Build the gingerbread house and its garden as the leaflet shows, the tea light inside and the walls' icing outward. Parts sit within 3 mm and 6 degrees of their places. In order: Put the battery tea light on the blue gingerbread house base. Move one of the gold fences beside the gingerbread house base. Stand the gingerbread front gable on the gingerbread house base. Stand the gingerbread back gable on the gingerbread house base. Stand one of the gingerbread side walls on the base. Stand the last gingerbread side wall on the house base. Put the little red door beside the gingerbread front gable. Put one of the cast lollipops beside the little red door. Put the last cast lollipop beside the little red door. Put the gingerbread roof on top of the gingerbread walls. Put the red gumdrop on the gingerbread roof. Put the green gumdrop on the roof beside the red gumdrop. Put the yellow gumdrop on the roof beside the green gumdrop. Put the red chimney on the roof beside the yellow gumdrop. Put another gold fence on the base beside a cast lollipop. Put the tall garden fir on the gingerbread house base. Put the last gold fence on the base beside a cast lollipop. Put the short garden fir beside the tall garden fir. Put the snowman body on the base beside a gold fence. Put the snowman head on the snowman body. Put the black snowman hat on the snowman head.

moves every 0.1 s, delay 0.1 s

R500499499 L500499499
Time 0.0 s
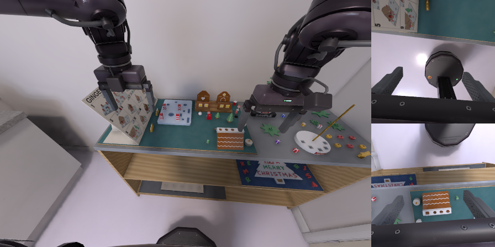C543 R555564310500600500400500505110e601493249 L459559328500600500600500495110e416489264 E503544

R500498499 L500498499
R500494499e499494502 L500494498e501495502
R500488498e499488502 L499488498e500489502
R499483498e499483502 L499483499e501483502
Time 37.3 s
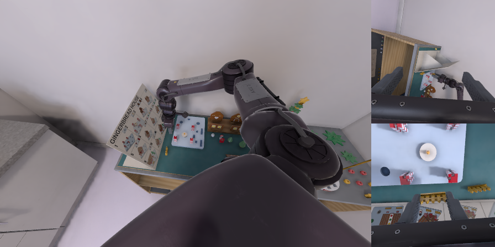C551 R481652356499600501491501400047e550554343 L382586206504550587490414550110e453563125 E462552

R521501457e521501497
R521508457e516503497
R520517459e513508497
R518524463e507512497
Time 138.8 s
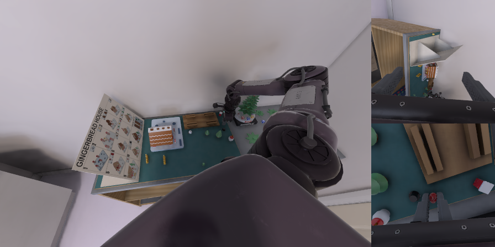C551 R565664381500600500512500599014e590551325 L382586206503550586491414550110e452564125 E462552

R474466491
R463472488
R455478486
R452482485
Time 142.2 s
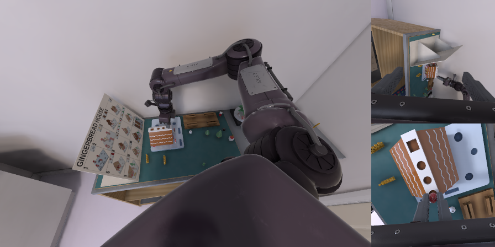C551 R476639354500600500513500599014e544541343 L382586206503550587490414550110e453564125 E462552

R502504500
R502504500
R501504500
R501504500
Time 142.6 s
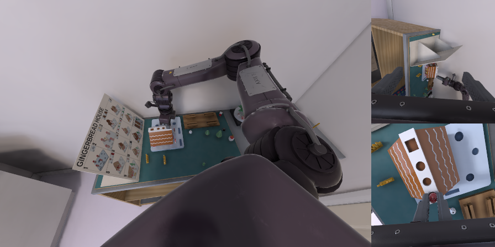C551 R476641354500600500513500599014e543543343 L382586206503550587490414550110e453564125 E462552

hold
R501501499
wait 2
R502501499500500500510
R502501499500500500508
hold
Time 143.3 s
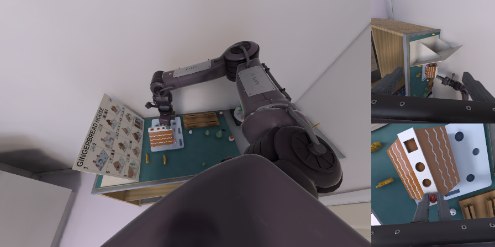C551 R476642355500600501513500599014e543543343 L382586206503550587490414550110e453564125 E462552

hold
R501499500
R502493500
R503486498500501500500
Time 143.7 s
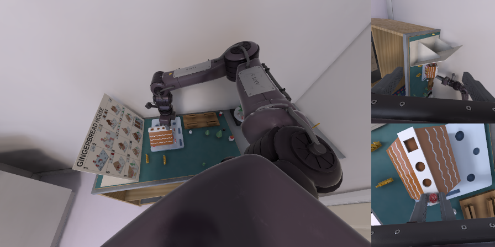C551 R477642354500600500513500599022e544542343 L382586206503550587490414550110e453564125 E462552

R510483492500506500500
R518485485500513500511
R527496477500519500500
R533509472499523500500
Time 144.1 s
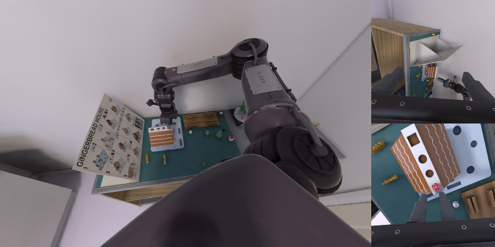C551 R482636350500600501527499596022e553541342 L382586206504550587490414550110e453564125 E462552

R536518471499525500500e529510495
R536521471500526500500e529509494
R535522470500525500500
R535522470500525500500
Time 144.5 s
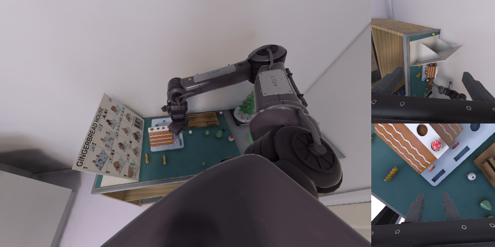C551 R497644337500600500561500579033e566547339 L382586206504550587491414550110e452564125 E462552

R535522470500525500500
R535522470500525500500
R535522470500526500500
R535522470500525500500
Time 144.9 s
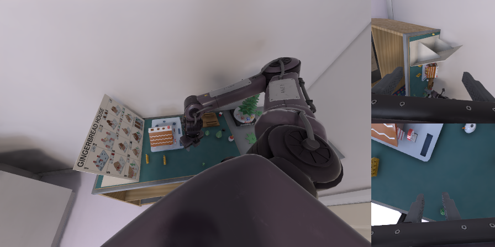C551 R510653325500600500584500554033e575551336 L382586206503550587490414550110e452564125 E462552

R532521473500523501500
R528520476500520501500
R520515484500514500500
R511510491500507500500
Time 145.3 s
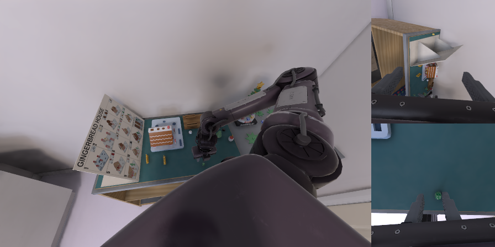C551 R525664312500600500598500518033e587555328 L382586206503550587491414550110e452564126 E462552

R504505496500503500500
hold
hold
hold
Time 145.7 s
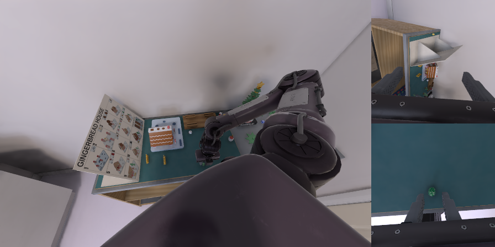C551 R527666311500600500599500514033e588556328 L382586207503550586490414550110e452564125 E462552

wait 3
R500500500
hold
R500500499
hold
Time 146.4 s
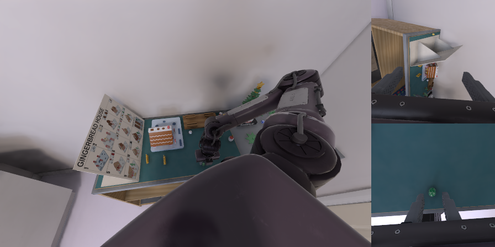C551 R527666311500600500599500514033e588556328 L382586207503550586490414550110e452564125 E462552

hold
R501503499
R500506500
R500510500
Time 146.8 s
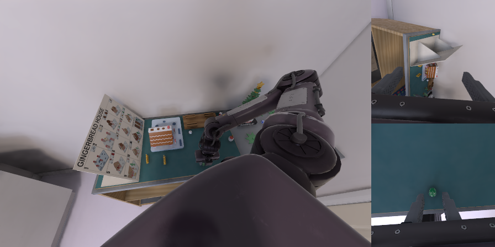C551 R526667311500600500599500514033e587556328 L382586207503550587490414550110e452564126 E462552

R501513500
R501510499
R500506499
hold
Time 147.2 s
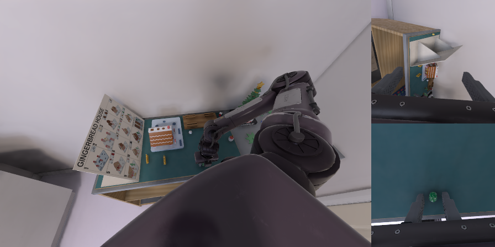C551 R526672311500600500599500514033e584558330 L382586206503550586490414550110e452564125 E462552

hold
hold
R501500500500500500467
hold
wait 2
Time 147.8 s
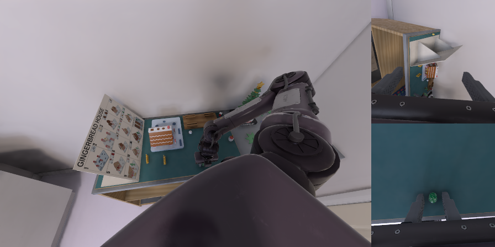C551 R526672311500600500599500514033e584558330 L382586207503550586490414550110e452564125 E462552

hold
hold
hold
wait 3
R500491500
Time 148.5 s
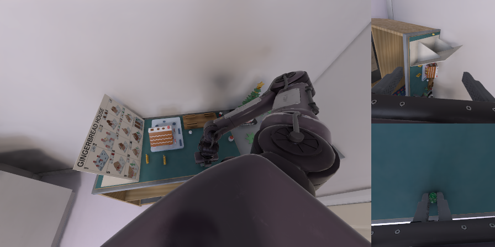C551 R526672311500600500599500514014e584558330 L382586207503550586490414550110e452564125 E462552

R499481501500501500500
R493472505500505500500
R485467511500510500500
R475468518499517500500
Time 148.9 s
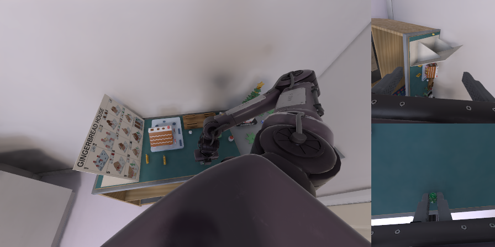C551 R524665312500600500599500511014e586556329 L382586206503550587491414550110e452564125 E462552

R466472525499522500500
R462474528500525499500
R462474528500525499500
R462474528500525500500e468490516
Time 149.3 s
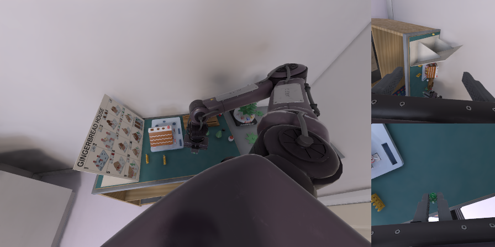C551 R511652322500600500598500479014e577554335 L382586207503550586490414550110e452564125 E462552

R462474528500526501500e467489513
R462473528501526500500e465483512 Le500499500
R462474527500525500500e462473510
R462475528500525500500e459468506
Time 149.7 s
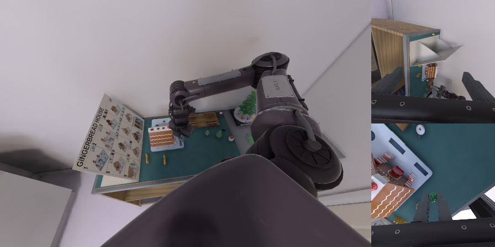C551 R491638337500600500579500439014e558544341 L382586206503550587491414550110e452563125 E462552

R462476529501525500500e460472503
R464484527501524500500e462483501
R468495524500522501500e466497501
R478510518500516501500e474508501
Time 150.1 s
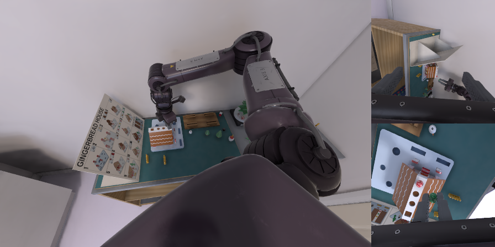C551 R474630349500600500551500414014e542536342 L382586206503550587490414550110e453563125 E462552

R488522511500509501500e482512501
R496522504501504500500
R501515500
R502507500
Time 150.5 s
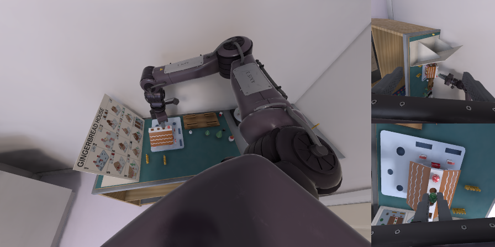C551 R469638353500600500540500408014e536541342 L382586206503550586490414550110e453564125 E462552

R502501500500500501500
hold
hold
R501500500
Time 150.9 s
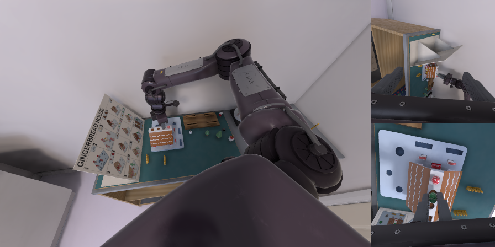C551 R469639353500600500540501408014e537541343 L382586206503550587490414550110e453564125 E462552

hold
R502500499
R502502499499500500500
R502504500
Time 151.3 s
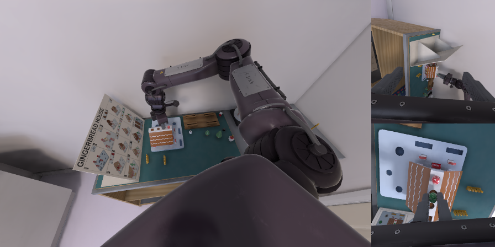C551 R469639353500600500540500408014e537541343 L382586206503550587490414550110e453564125 E462552

R501504500
R501504500
R502505500
R502505499
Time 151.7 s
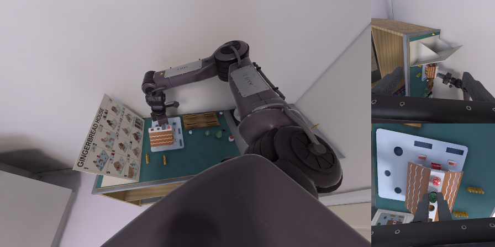C551 R469642353500600499540500408014e536543343 L382586206503550587490414550110e453564125 E462552

R501504499
R501502500
hold
hold
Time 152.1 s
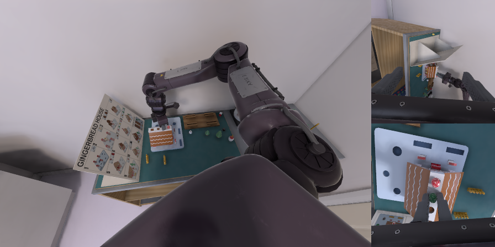C551 R469643353500600500540500408014e536543343 L382586206503550587490414550110e453564125 E462552

hold
R501500500
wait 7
R501499500500500500510
R501499500500500500508
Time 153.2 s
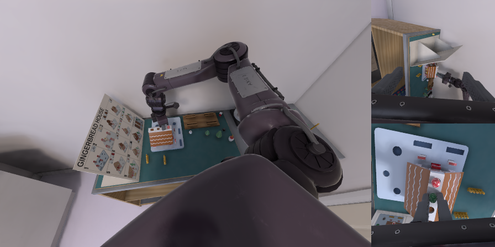C551 R469643353500600499540500408014e536543343 L382586206503550587490414550110e453564125 E462552

hold
hold
R502500499
hold
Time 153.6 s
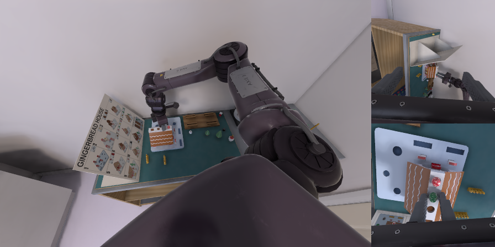C551 R469643353500600500540500408022e536543343 L382586206503550587490414550110e453564125 E462552

R502498500
R502492501500501500500
R503484503500503500500
R505472506500508500500
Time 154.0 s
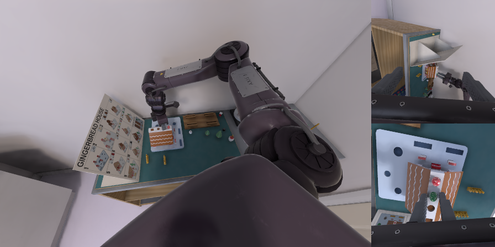C551 R469639354500600500538500407022e537542343 L382586206503550587490414550110e453564125 E462552

R507461510500514500500e506475497
R509455515500520500500e506467495
R510454518500524500500e506470494
R511455519500526500500e505472493
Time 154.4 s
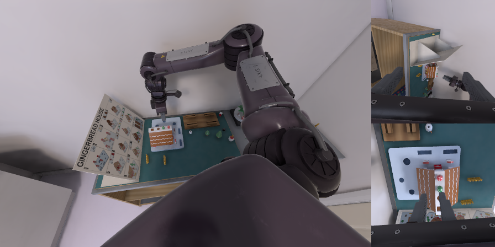C551 R472623359500600500515500401022e540533341 L382586206504550587490414550110e453564125 E462552

R511455519500526500500e503471491
R511456518500524500500e500472490
R509461516500522500500e498475490
R507471511500516500500e496483493
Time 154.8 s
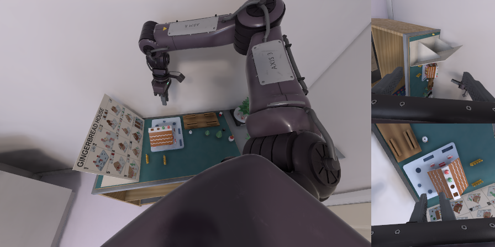C551 R476603367499600500476500403022e542520338 L382586206503550587490414550110e453564125 E462552

R505482507500510499500
R503492504500505500500
hold
R502499500
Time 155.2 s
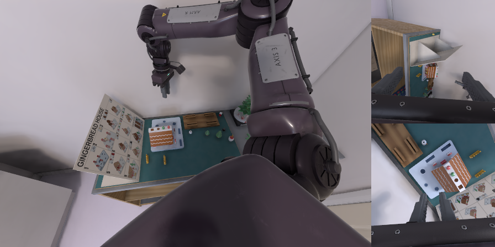C551 R477597370500600500463500407022e542515336 L382586206503550587490414550110e453564125 E462552

R502499499
hold
hold
R502500499
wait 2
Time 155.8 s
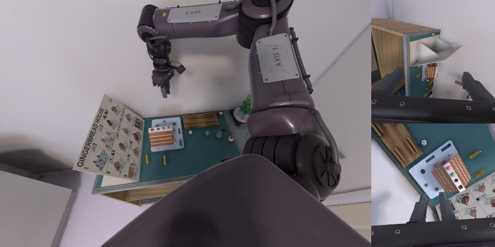C551 R477597370500600500463500407022e542515335 L382586206503550587490414550110e453564125 E462552

hold
B501501504
B503503515
B506507529
B509511543
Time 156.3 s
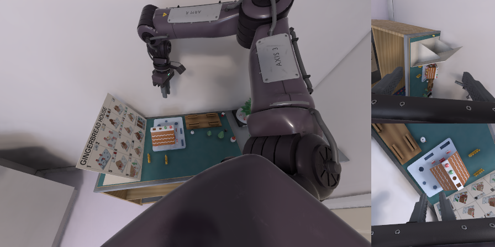C551 R477597370499600500463500407022e541515335 L382586206503550586491414550110e451564125 E462552

B512513554
R498499498 B514515562
B514517568
B514518571
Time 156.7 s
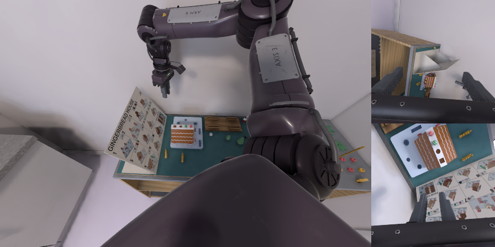C551 R477597370500600500463500407022e547515334 L382586206503550586490414550110e451564126 E462552

B514517570
B514516567
B513515561
B511513551
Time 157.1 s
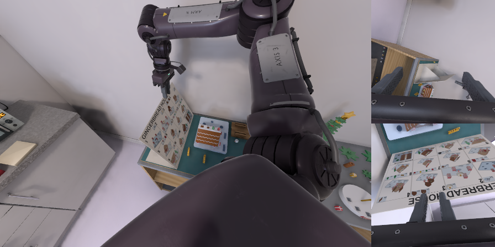C551 R478597370500600500463500407022e543515336 L382586206503550587490414550110e453564125 E462552

B508510539
B505506526
B502502512
hold
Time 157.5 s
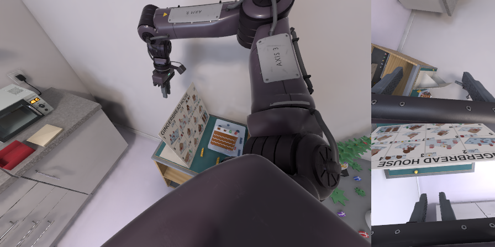C551 R478597370500600500463500407022e544515336 L383587206504550587490414550110e454564125 E462552

hold
hold
hold
hold
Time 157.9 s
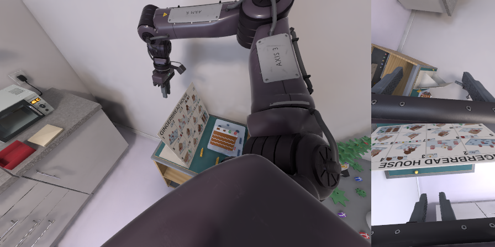C551 R477597370500600500463500407022e542515335 L382586206503550587491414550110e452564125 E462552

hold
hold
hold
hold
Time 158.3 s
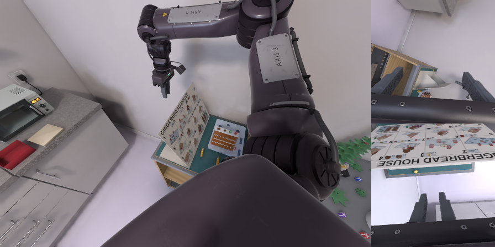C551 R477597370500600500463500407022e543515336 L382586206503550587490414550110e453564125 E462552

R503507503
R505515507
R508527513
R511537519
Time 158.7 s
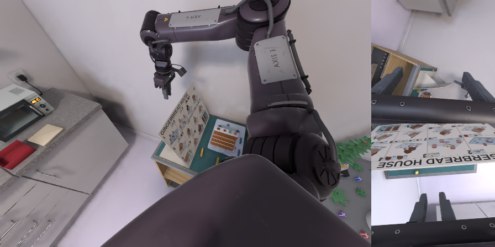C551 R478601372500600500463500407022e543517336 L382586206503550587490414550110e453564125 E462552

R513544522500501500500
R513545523
R512544521
R511540519
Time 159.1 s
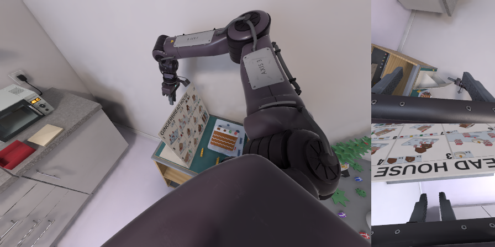C551 R484624383500600499462499407022e540529340 L382586206503550586490414550110e453564125 E462552

R509530514501501500500e496524505
R506518509e498521504
R504508504
R502502500
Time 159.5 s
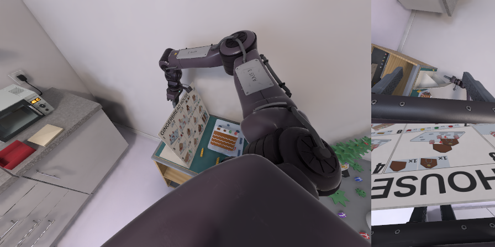C551 R486633388500600500462500408022e539537342 L382586206503550586490414550110e453564125 E462552

hold
hold
R501495500500495500511
R500491500500489500500
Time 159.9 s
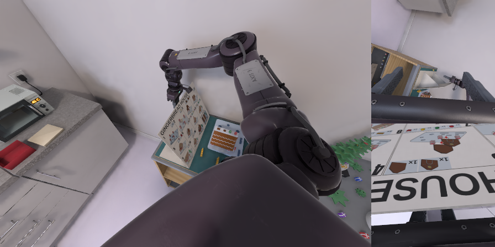C551 R486633388500600500465500406022e539537342 L382586206503550587490414550110e453564125 E462552

R500486501500481500500
R500483501500474500500
R500485501500470501500
R500490500500469500500e497496499
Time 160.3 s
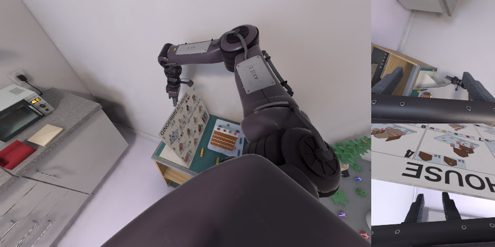C551 R486627389500600500501500400033e539533341 L382586206503550587490414550110e453564125 E462552

R500495501500468500500
R501499501500468500500
R501499502500468500500e495502500
R500499501500468500500
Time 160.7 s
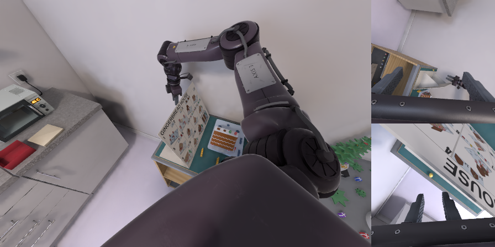C551 R486625389500600500548500412033e538532341 L382586206503550587490414550110e453564125 E462552

R500500501500468500500e496503500
R500499501500468500500
R501500501500468500500
R500499501500468500500e496502500
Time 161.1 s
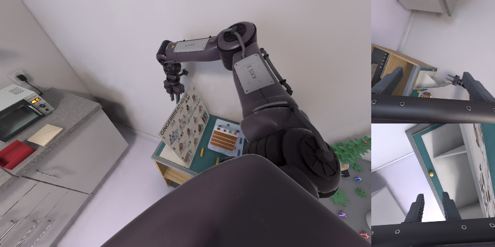C551 R485625390500600500584500446033e536532341 L382586206503550587490414550110e453564125 E462552

R500500501500468500500
R501500501500468501500
R500499501500468501500e497501500
R500499501500468500500
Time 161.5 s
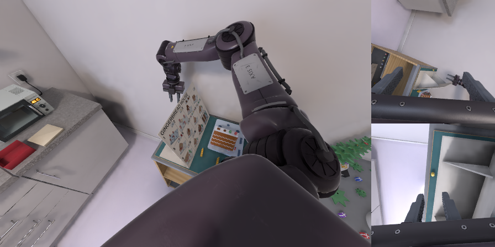C551 R485625391500600499600500493033e536532341 L382586206503550587490414550110e453564125 E462552

R501500501500468500500e496503500
R500499501501468500500
R501500501501468500500e497505501
R500500501500468500500
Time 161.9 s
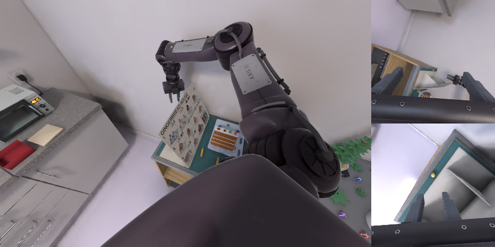C551 R484625392500600500591500542033e535533341 L382586206503550587490414550110e453564125 E462552

R501505501500470500500
R500511501500472500500e494509501
R501525501500476500500e495521503
R501539500500481500500e493528503
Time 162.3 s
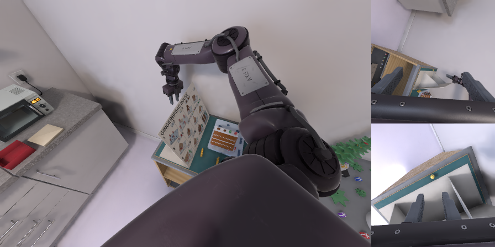C551 R484629392501600500569500573033e533534341 L382586206503550587490414550110e453564125 E462552

R501548501500484501500e491532502
R501552501500486501500e488535500
R501552500500487500500e483538497
R501547499500488500500
